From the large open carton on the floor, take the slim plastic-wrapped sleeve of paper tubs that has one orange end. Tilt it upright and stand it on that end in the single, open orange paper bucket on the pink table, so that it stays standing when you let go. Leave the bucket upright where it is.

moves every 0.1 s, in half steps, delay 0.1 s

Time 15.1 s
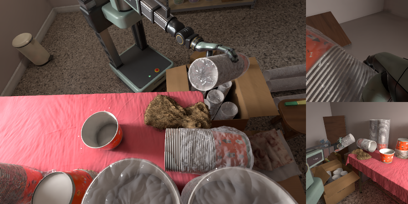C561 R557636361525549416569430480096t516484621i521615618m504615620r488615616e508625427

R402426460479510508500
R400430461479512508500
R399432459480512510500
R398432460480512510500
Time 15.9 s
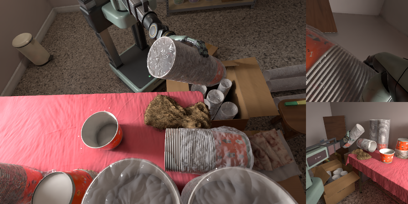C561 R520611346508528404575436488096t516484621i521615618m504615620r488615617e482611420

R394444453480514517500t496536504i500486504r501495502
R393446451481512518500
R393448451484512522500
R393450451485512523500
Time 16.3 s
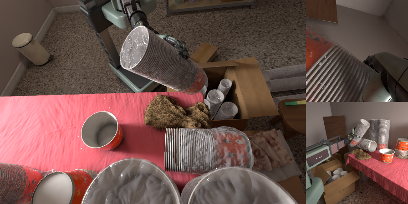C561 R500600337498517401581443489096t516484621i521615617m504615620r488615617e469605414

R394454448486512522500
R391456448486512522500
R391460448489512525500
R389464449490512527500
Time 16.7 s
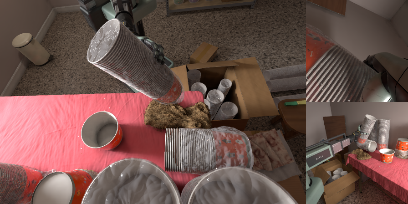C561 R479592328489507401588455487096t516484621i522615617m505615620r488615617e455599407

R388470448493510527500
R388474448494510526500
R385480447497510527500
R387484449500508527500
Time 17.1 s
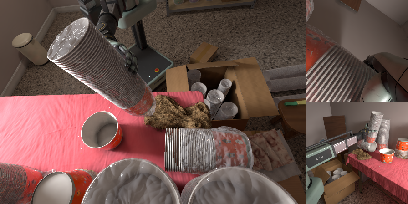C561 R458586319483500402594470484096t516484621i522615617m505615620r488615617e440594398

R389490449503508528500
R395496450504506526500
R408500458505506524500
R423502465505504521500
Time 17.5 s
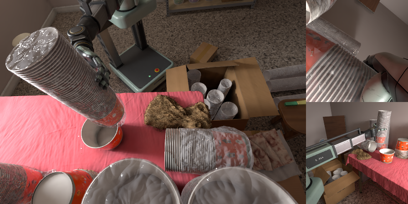C561 R437584309478497402597488479096t516484621i522615617m505615620r488615617e424589390

R444502474504504516500
R460500479504504512500t495537503i500487504
R479498488
hold
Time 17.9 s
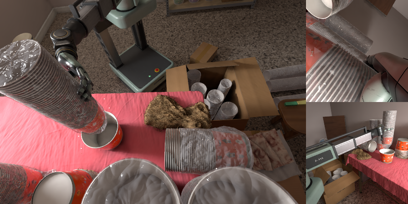C561 R425585304477498403597499477096t516484621i522615617m505616620r488615617e414587384

hold
hold
hold
hold
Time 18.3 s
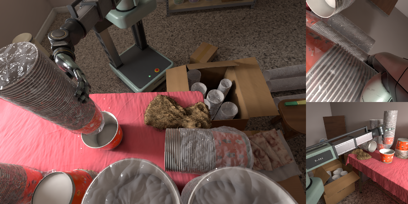C561 R424585303476498403597500476096t516486621i522616617m505616620r488616616e414587383

R504496502
hold
R504496502498500501500
hold
hold
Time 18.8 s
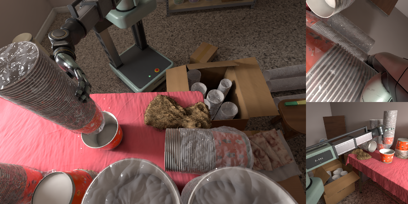C561 R424585303476498403597501476096t516486621i522616617m505617619r488616616e414586384

hold
R499508498
R497522500t495535503i499485505
R496540501
R496552505497500500500
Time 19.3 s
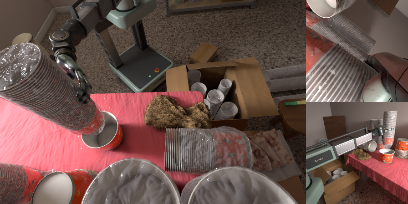C561 R424587303476497403597501476096t516486621i522616617m505617619r488616616e414588384

R499566506
R502572506497500502500
R511576505499500506500
R520574508500500507500
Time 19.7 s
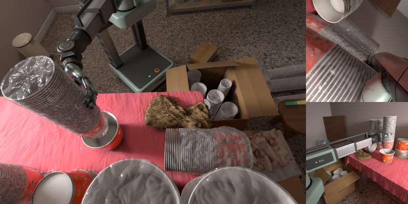C561 R423599304476496403597500476096t516486621i522616617m505617620r488616616e413599385

R529568509500500510500
R529558509500500510500
R523550508500500507500
R519540506499498506500
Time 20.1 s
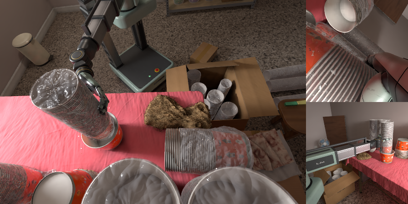C561 R427612305476494403597506476096t516486621i522616617m505617620r488616616e417610386

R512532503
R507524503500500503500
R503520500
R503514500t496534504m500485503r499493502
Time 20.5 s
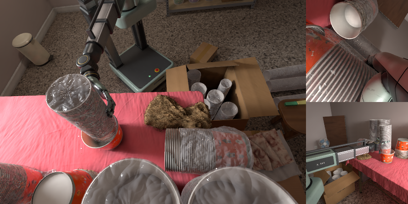C561 R430619306477493403597508476096t516486621i522616617m505617620r488616616e419615387

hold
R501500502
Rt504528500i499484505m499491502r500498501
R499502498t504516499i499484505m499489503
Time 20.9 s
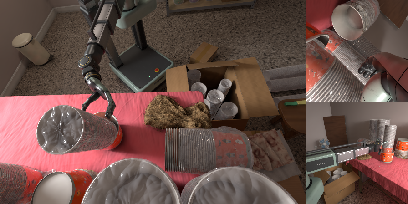C561 R430621306477493403597509476074t511514625i521603621m505603622r487610618e419617387

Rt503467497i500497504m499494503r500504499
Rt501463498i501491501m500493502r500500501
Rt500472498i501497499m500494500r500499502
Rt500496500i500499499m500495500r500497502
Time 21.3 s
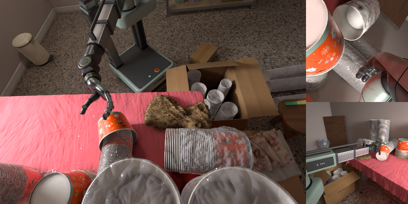C561 R430621306477493403597508476081t515497625i521593626m504595625r487612618e419617387

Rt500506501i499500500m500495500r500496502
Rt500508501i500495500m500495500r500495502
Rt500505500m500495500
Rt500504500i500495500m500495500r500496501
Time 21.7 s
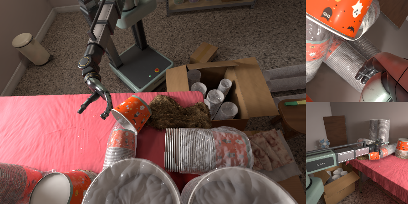C561 R430621306477493403597508476076t515496625i521588625m504588625r488607621e419617387

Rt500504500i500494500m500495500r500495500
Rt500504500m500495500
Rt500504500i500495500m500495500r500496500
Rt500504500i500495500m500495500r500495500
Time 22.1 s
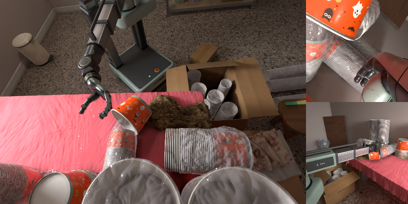C561 R430621306477493403597508476064t515502625i521580625m504581625r488601622e419617387

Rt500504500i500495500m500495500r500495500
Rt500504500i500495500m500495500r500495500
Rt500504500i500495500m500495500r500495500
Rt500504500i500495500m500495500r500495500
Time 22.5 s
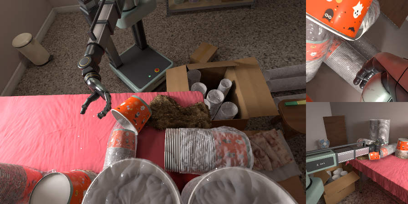C561 R430621306477493403597508476053t515506625i521574625m504575625r488595622e419617387

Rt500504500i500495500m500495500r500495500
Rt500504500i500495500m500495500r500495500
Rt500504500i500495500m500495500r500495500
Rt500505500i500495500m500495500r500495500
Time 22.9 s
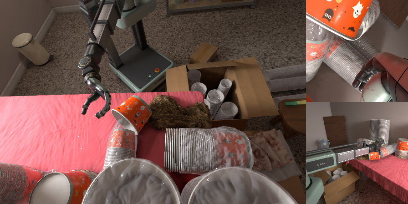C561 R430621306477493403597508476042t515511625i521568625m504569625r488589622e419617387

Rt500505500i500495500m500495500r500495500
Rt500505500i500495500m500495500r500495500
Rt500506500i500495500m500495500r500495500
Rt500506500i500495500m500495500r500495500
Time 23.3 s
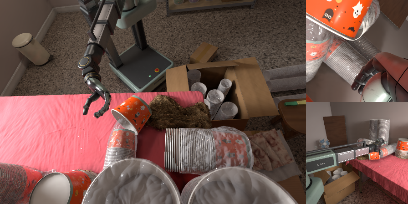C561 R430621306477493403597508476030t515517625i521562625m504562625r488583622e419617387

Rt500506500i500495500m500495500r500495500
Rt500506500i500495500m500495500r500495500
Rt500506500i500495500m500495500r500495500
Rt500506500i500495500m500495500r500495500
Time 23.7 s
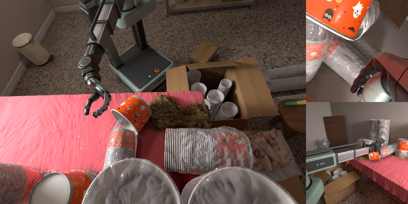C561 R430621306477493403597508476017t515524625i521556626m504556625r488576622e419617387

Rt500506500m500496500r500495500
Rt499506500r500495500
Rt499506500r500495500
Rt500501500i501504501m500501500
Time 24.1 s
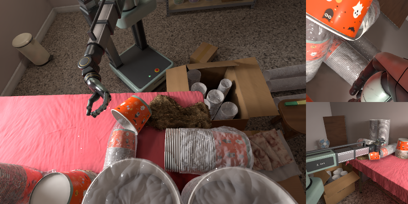C561 R430621306477493403597508476005t515531625i521551626m504551626r488570622e419617387

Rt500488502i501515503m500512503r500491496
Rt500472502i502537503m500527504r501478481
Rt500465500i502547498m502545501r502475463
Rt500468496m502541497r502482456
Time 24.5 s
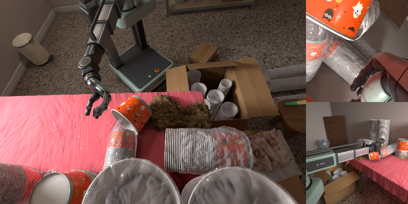C561 R430621306477493403597508476030t515521627i522568629m504564629r488556615e419617387

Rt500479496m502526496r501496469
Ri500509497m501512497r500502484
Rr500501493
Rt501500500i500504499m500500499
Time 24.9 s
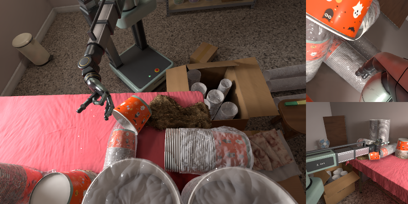C561 R430621306477493403597508476096t515489623i523600626m506604626r490540570e419617387

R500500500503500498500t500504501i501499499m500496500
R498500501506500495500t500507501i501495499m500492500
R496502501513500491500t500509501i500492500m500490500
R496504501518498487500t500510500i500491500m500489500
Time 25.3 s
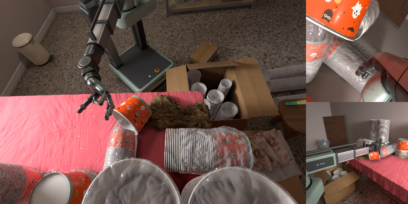C561 R430621306477495403597508476093t515492624i524598625m506601625r490540566e419617387

R494504502524500485500t500510500i500490500m500489500
R493504500529500482500t500511500i500489500m500490500
R491504501532502479500t500511500i500490500m500490500
R493504500534502478500t500511500i500490500m500489500
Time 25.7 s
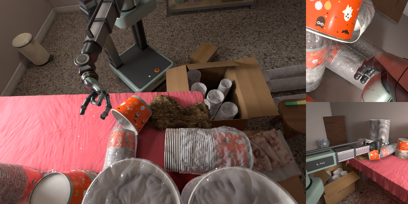C561 R428623307477511403597502477067t515505624i524586625m506587625r490540566e417613386

R496504501535504480500t500511500i500490500m500489500
R497504500536506479500t500509500i500495500m500495500
R497504500536506479500t500503500i500496500m500496500
R500506500539508479500t500503500
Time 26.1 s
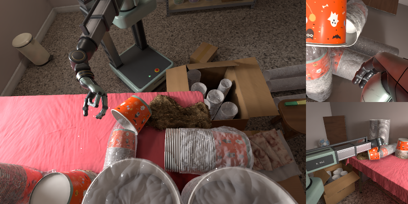C561 R427625307478534409596494474041t515518624i524574625m506575625r490540566e415606384

R500504500539510479500t500504499i500497499m500497499r500500499
R502502499540510481500t500499500i500499500m501500500
R502502499539512482500t500501500m500499500
R503502498539512482500t500509499i499496500m500496500r500500499
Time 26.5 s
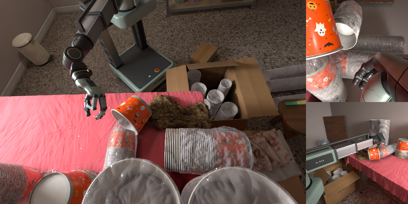C561 R427627307480558421594488467035t515521624i524571625m506573625r490540566e415599379

R503502498539514482500t500501500i500501500m500499500r500500501
R502502496540516484500m500501500r500500501
R502500496538516485500
R502500496539516486500
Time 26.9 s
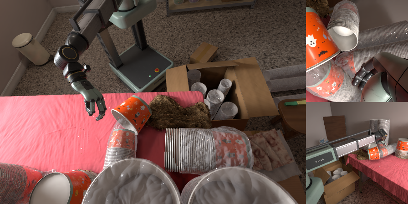C561 R427628308481578440589487456033t515523624i523572625m506571625r490540566e415593372

R503502493539518486500
R503502493539518486500
R503500493538518487500
R504500495539518489500
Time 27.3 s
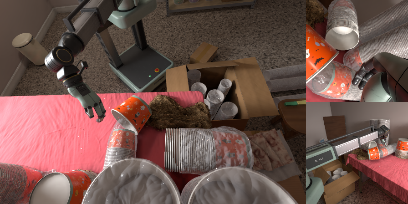C561 R427629308484592463582492443036t515522624i524573625m506573625r490540566e415587364

R504502495539518489500
R505504494539520489500
R506504495539520489500
R508504497539520489500
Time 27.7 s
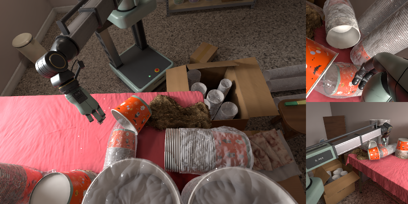C561 R428630308488599489574501433036t515522624i524573625m506573625r490540566e415583354

R509506499540520491500
R510508500540520491500
R511510502540518494500
R514512505539518492500
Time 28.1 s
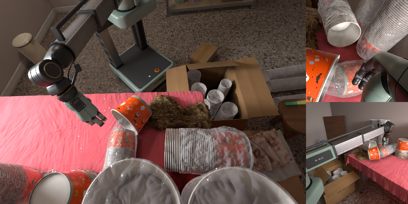C561 R430632309495599515566514426036t515522624i524573625m506573625r490540566e415582343

R516516508540518494500
R517520513540518494500
R517524517539516496500
R518526522538512497500
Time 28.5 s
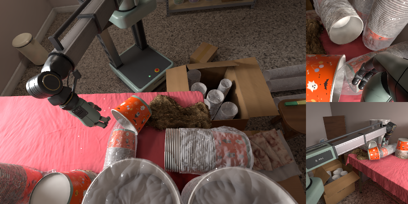C561 R433634311503592539558530424036t515522624i524573625m506573625r490540566e415584335

R516530523530508498500
R513532525523504498500
R508524519514502499500
R505510511
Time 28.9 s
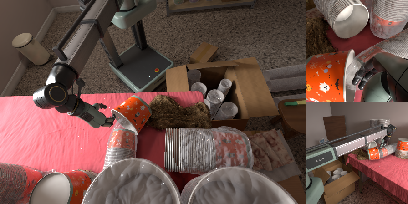C561 R435640316508582557554545429036t515522624i524573625m506573625r490540566e417590330

R502502503
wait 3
R500498500
hold
R497498500
hold
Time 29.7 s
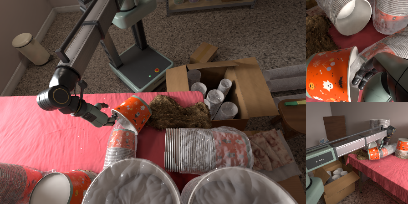C561 R436641317508580559554547430036t515522624i524573625m506573625r490540566e417591330

hold
hold
R505506506502502499500
R507514513502502496500
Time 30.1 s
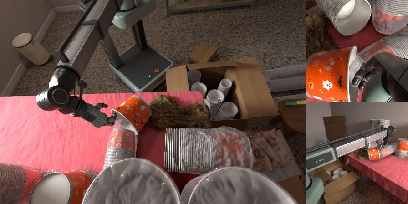C561 R436641317508580559554547430036t515522624i524573625m506573625r490540566e417591330

R506520518504502495500t500507499i500497499m500497499r500500499
R506520518504502495500t500501500i500499500m500499500r500501500
R507520520504504495500t500502500i500499500r500501500
R507522520504504495500t501510498i499495499m500495499r500500498
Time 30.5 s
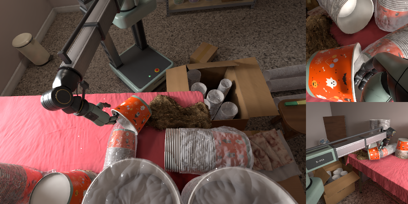C561 R437645320511579561554547430031t515525624i524571625m506571625r490540566e416595332

R505522521504504495500t500499500i500498500m500499500r500499500
R506520518504504495500t500506499i500497500m500497500r500500499
R506518515504502495500t499494501i501502501m500502501r500500501
R505516514503502498500
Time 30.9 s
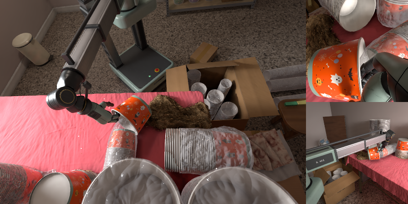C561 R438649324515577562554546430024t515529623i524568625m506568625r490540565e415600335

hold
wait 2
Rt500503500i500496500m500497500
Rt500504500i500495500m500495500
Ri500495500
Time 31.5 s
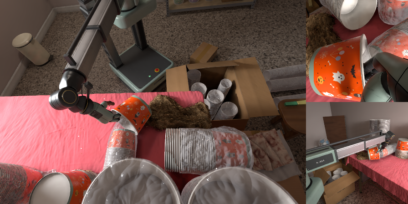C561 R438651325516576563554547430030t515524624i524569625m506570625r490540566e415602336

Rt500503500i500495500m500495500
Rt500503500i500495500m500495500
Ri500495500m500495500
Rt500503500i500494500m500495500
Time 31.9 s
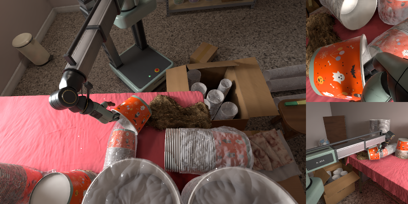C561 R438651325516576563554547430019t515529624i524562626m506563625r490540566e415602336

Rt500503500i500494500m500495500
Rt500503500i499494500m500495500
Rt500503500i499494500m500495500
Rt500504501i500495500m500495500
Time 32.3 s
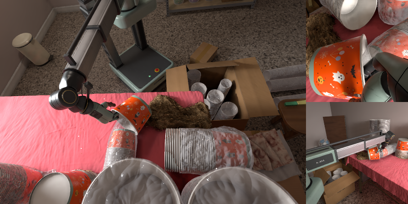C561 R438651325516576563554547430009t515532624i524555626m506557625r490540566e415602336

Rt500504500m500495500
Rt500505500m500499500
Rt500506500
Rt500503500
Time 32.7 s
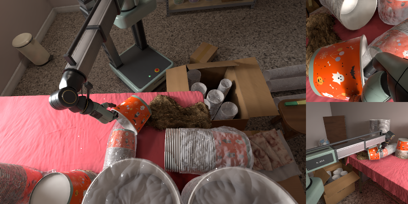C561 R438651325516576563554547430000t515537624i524551626m506552626r490540566e415602336

Rt501508497i498494498m499494498r500500499
Rt502517493i497489496m499489495r500500497
Rt503524489i496486494m499486493
Rm499488493r500500497
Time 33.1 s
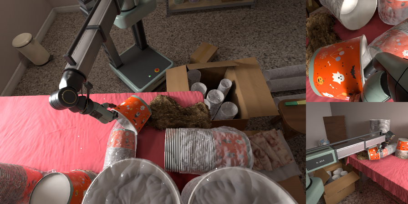C561 R438651325516576563554547430000t515539624i524549625m506551625r490540565e415602336

Rt503525489m500488494r500500497
hold
Rr500500497
hold
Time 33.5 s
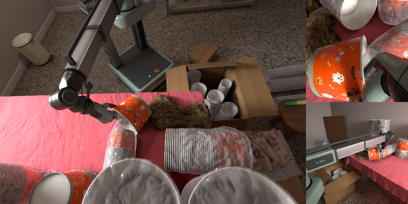C561 R438651325516576563554547430000t515538624i526547625m502549625r490540561e415602336

Ri494489495r500501497
hold
Ri494488495m503488493r500501498
R504496505500500497500
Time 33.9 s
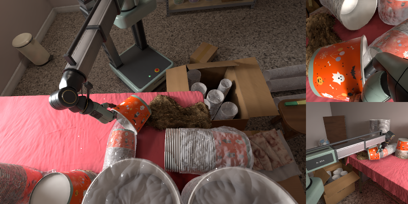C561 R438651325516576563554547430000t515538624i524547625m502549625r490541557e415602336

R504494509502500496500
R504488516504498495500t502526488m500489494r500502499
R505486521504498495500
R508484524503496493500
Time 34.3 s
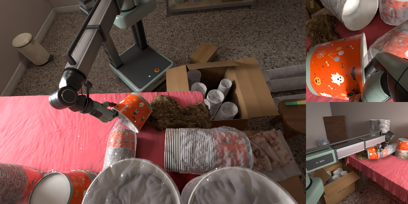C561 R439650327518575564555546431000t515538625i525546624m506549625r490542556e415602337

R508484524504496492500
R509482526503496490500
R511480529505498489500m501488493
R515478534505498489500
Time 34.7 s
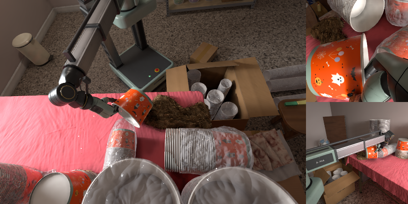C561 R440647331520573566559545433000t514537624i525546624m504549625r490543556e415601340

R515476538505496489500m500489493
R516474540503496488500m498491495
R518470539502496486500
R517472534502498486500
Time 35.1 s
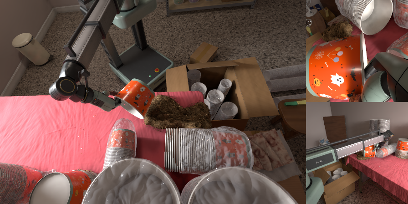C561 R443643338523570568563542435000t515537624i525545624m508549625r490544556e415599345

R515476528502500489500
R510484520501500492500
Rt504527488m499490494
hold
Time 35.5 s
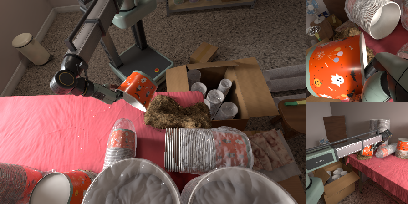C561 R446638344528567569567538436000t514537624i525545624m506549625r490544556e415598350

R502498499
Rm501489494
hold
Rt504528488m502488493
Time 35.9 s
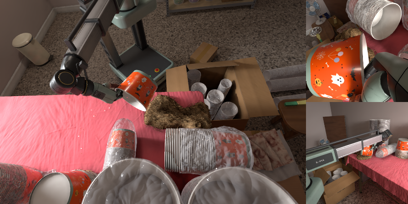C561 R446638344528567569567537436000t514537624i525545624m503549625r490544556e414598350

R500498500498500501500t504527489
R496494501494498499500t503524490i495491496m503490494
R491490501489496498500t503522491i495492496m502492495
R487486502480494497500t503521492i495493497
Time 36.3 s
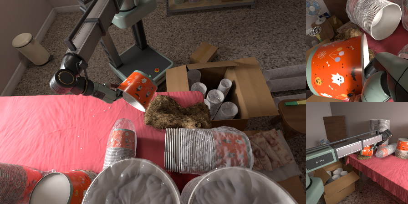C561 R446638344528568568567537436000t514537624i525545624m503548625r490544556e414597351

R484482502473492497500t502520492i496493497m502493496
R480480502468492496500t502519493i498495498m499498499
R477482502466492497500
R473484500466492497500m499496498
